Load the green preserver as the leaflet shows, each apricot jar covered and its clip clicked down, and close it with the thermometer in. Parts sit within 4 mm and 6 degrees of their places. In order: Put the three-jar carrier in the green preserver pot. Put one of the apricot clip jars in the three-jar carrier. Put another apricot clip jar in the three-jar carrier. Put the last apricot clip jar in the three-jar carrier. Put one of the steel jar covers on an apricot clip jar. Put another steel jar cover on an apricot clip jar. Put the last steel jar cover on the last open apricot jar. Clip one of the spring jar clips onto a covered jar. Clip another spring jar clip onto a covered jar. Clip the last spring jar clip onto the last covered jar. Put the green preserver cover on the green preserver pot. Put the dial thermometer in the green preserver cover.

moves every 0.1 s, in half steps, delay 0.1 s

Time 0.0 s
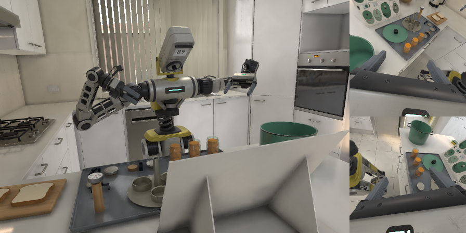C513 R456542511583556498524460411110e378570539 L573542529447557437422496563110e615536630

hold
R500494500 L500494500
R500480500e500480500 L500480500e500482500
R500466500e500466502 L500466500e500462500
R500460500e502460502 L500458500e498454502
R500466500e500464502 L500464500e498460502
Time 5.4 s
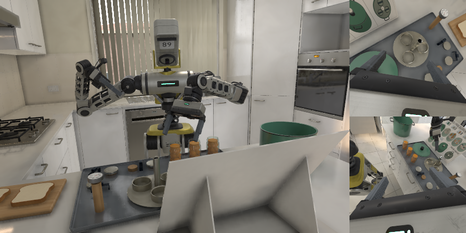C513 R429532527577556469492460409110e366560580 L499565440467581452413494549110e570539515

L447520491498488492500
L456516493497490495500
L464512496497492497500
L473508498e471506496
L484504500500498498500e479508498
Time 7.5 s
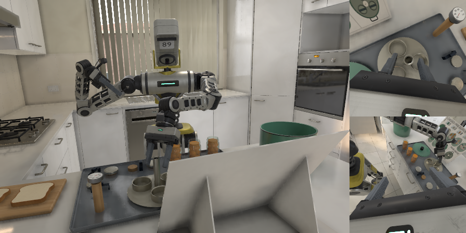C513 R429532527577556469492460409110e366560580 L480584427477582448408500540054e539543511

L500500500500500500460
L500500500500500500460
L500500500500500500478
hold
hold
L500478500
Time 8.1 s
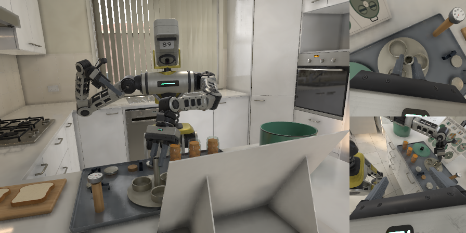C513 R429532527577556469492460409110e366560580 L481584427477582448408500540021e539543511

L504456501
L519432510498502500500
L537424520
L560432532500504500500
L577444540500506500500
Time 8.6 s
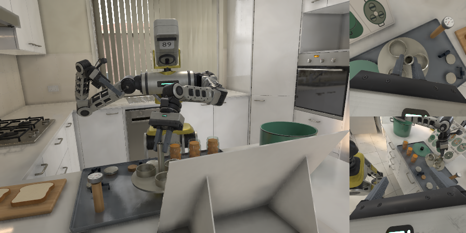C513 R429532527577556469492460409110e366560580 L486570430477582448409500541021e545539510

L588452544500506500500
L588454546500506502500
L586454547500506502500
L586454547498506500500
L586454547498506500500
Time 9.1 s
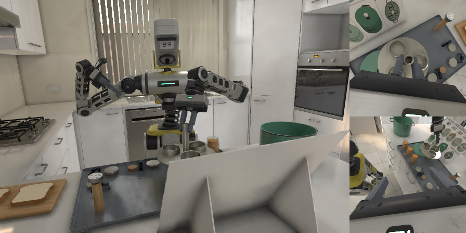C513 R429532527577556469492460409110e366560580 L508558442473582449411500546021e570538515

L588456548500506500500
L588458548500506500500
L588462548500506500500
L590466548500506500500
L593470549500506500500
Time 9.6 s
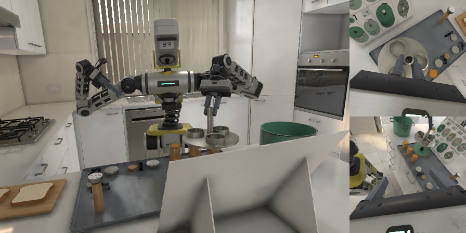C513 R429532527577556469492460409110e366560580 L532548454471582451414500551021e591536526

L593474549500506500500
L593476549500506500500
L595480549500506500500
L595484551500506500500
L595488551500506500500
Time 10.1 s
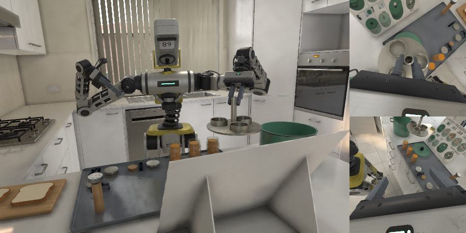C513 R429532527577556469492460409110e366560580 L556542467468582453417500556021e606535543

L593492551500506500500
L593496551500506500500
L593500551500506500500
L595502551500506498500
L595504551500506498500
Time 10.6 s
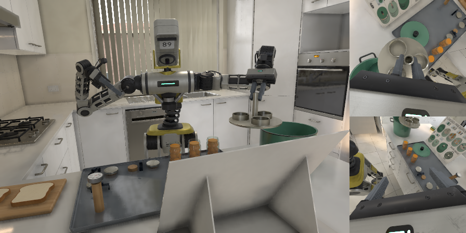C513 R429532527577556469492460409110e366560580 L581541481465582455421499561021e616532564

L593506549500504500500
L593506549500504500500
L588506548500504500500
L579506544500506500500
L563504533
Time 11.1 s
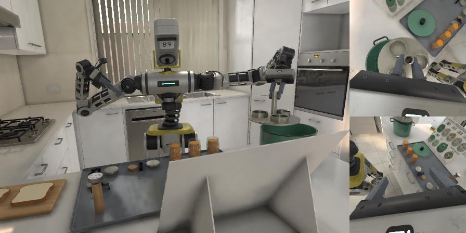C513 R429532527577556469492460409110e366560580 L606543494463582456423500564021e619527583

L546502525
L523500513
hold
L500498500500502500500
L500498500
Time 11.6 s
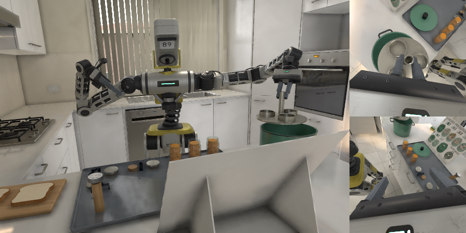C513 R429532527577556469492460409110e366560580 L614544498462582457424500566021e619525587

hold
L500498498
L504498481
L507500459
L511508446
L511518446498498500500
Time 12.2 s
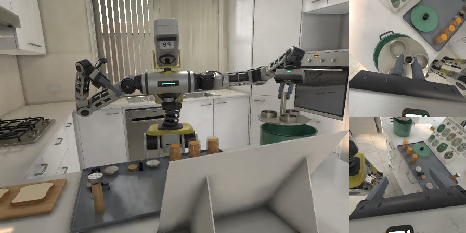C513 R429532527577556469492460409110e366560580 L615544494462582457425500566021e619527582

L507528466
L503538487
L500546500
L500554502
L500562502
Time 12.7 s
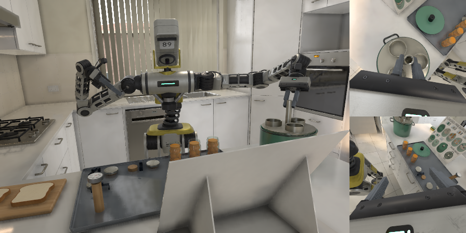C513 R429532527577556469492460409110e366560580 L616553486462581456424500566021e619530576

L500566502
L500570502
L500570502
L498568502
L498566502
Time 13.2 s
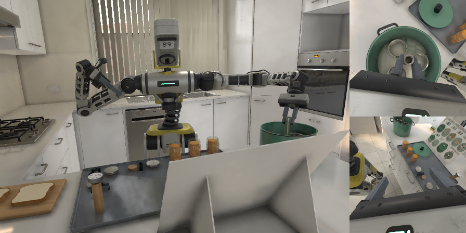C513 R429532527577556469492460409110e366560580 L616571486462581456424500565021e619530580

L500554500
L500538500
L500518500
L500504502
hold
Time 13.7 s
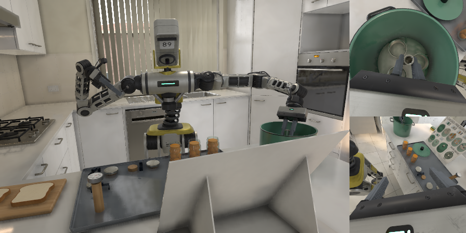C513 R429532527577556469492460409110e366560580 L616584486462582456425500566021e619532580

hold
L500502500500500498520
hold
hold
L500500500
L500488500
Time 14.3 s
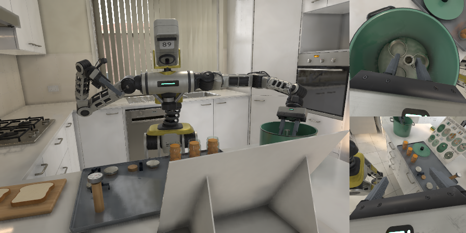C513 R429532527577556469492460409110e366560580 L616584486463582456424501566041e619531580

L498466500
L484446501502498500500
L460436503506494499500
L435440504507490496500
L413454507509486494500
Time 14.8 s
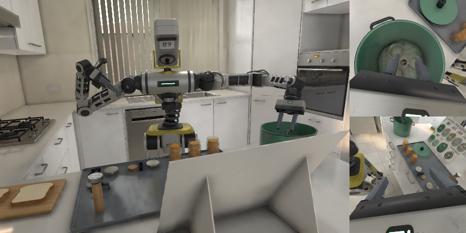C513 R429532527577556469492460409110e366560580 L612574487464583457423500564041e619530581

L399468508510484492500
L395474509512482491500
L395480507513482493538
L395486507513482495500e496526446
L393494507511482495500
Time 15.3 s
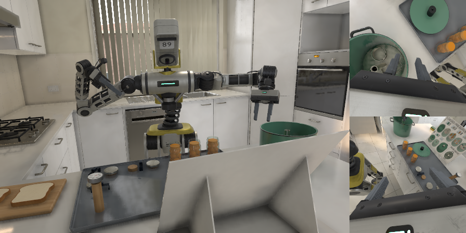C513 R429532527577556469492460409110e366560580 L587565489477589461415500552046e619531578

L392500510513482495500
L392508510513482495500
L393516509513482495500
L395520509513484495500
L402520509511484495500
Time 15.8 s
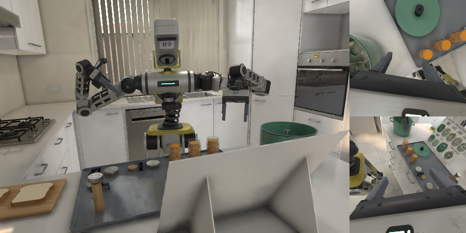C513 R429532527577556469492460409110e366560580 L558566491487594468407500537079e613539556

L416518508509486496500
L436514506508490498500
L460508503506494499500
L482504502
L496502501
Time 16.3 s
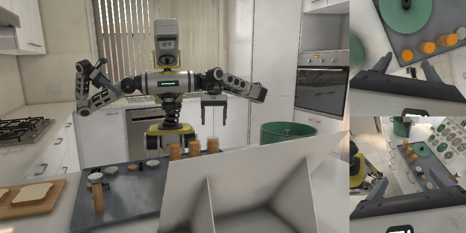C513 R429532527577556469492460409110e366560580 L539570493494597475404501527079e601544538

hold
hold
hold
L500516500500500502500
L500534500
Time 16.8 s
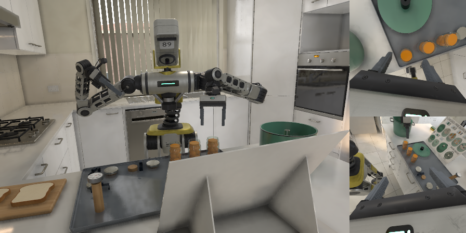C513 R429532527577556469492460409110e366560580 L538570493494597475404501527079e601544537

L500548502
L500550500
L500550500
L502548500500498500500
L500542502
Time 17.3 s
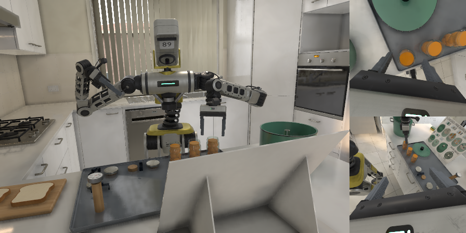C513 R429532527577556469492460409110e366560580 L538583493493597476404500527079e602549541

L500532500
L500520500
hold
hold
L500498500500500500460
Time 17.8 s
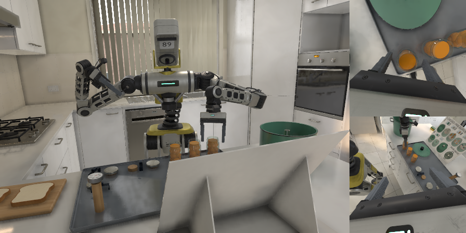C513 R429532527577556469492460409110e366560580 L538589493493597475404500526079e602552543

L500498500500500500460
L500500500500500500460
L500500500500500502490
L500500500500500502490
L500500500500500500490
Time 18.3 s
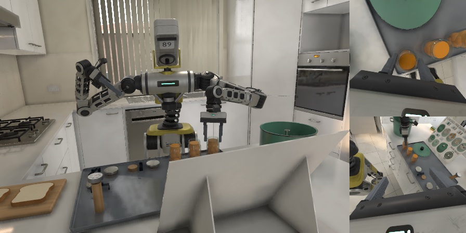C513 R429532527577556469492460409110e366560580 L538589493493597476403499526053e602552543

hold
hold
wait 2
L500480500
L502458500
L510432500498494500500
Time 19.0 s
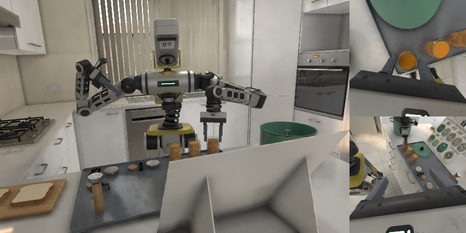C513 R429532527577556469492460409110e366560580 L538588493493597476403500526053e602551543

L521416502498488500500
L541414499500478500500
L557424500500470500500e519456512
L566438500500466500500e531448528
L567448499500464500500e527454529
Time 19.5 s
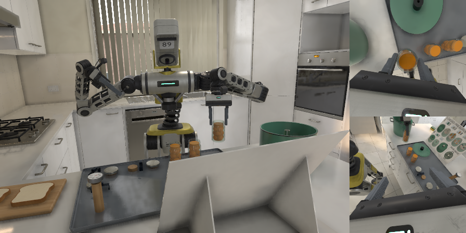C513 R429532527577556469492460409110e366560580 L546568493497597475401500512053e605543542

L569454499500462500500e523468530
L570458501500464500500e521468532
L570462501500464498500e522466534
L572466503500464498500e517478531
L572470501500464500500e514488528
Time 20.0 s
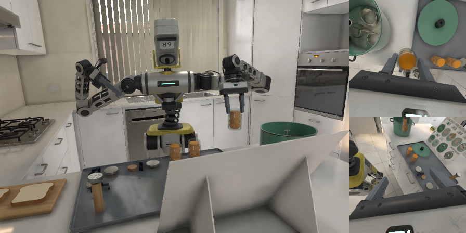C513 R429532527577556469492460409110e366560580 L565556493505597475402500478053e611532551

L574476500500464500500
L576480502500464500500
L576482502500464498500
L579486503500462498500
L578490501500464500500
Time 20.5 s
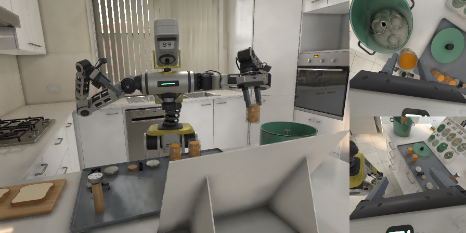C513 R429532527577556469492460409110e366560580 L585550493513597478415500447053e614530558

L574492502500466500500
L566494502500470500500
L554496502500476498500
L537496502500482498500
L521498502
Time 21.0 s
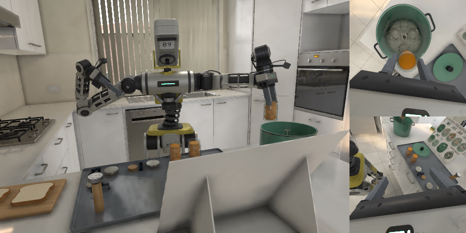C513 R429532527577556469492460409110e366560580 L603549494519597483434500425053e616529563

L506498501
hold
hold
L498516498
L498536498498498502500
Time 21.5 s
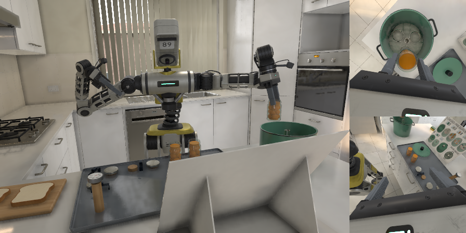C513 R429532527577556469492460409110e366560580 L606549494520597484437500422053e616529563

L500554500
L500564502500500500500
L500570502
L498572500
L498572500
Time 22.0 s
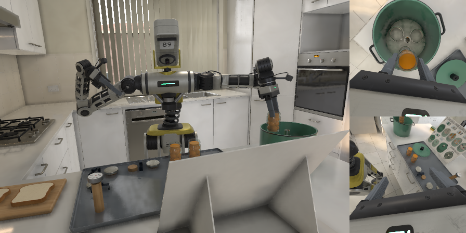C513 R429532527577556469492460409110e366560580 L606564494520597483437499422053e617532568

L498568500
L500558502
L500546500
L500534500
L500524500
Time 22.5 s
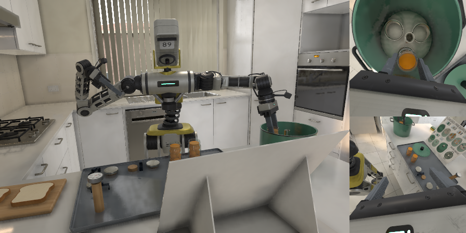C513 R429532527577556469492460409110e366560580 L606581494520597483437500422053e618534571

L500520500
L498518500
L498510500
hold
hold
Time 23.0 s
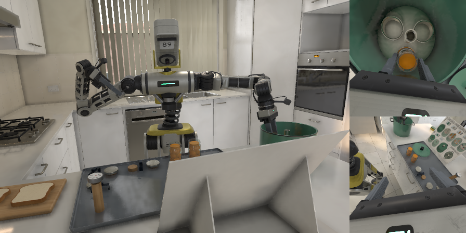C513 R429532527577556469492460409110e366560580 L606587494520597483438499422053e618535571

L500500500500500500515
hold
hold
hold
L500498502
L500478502
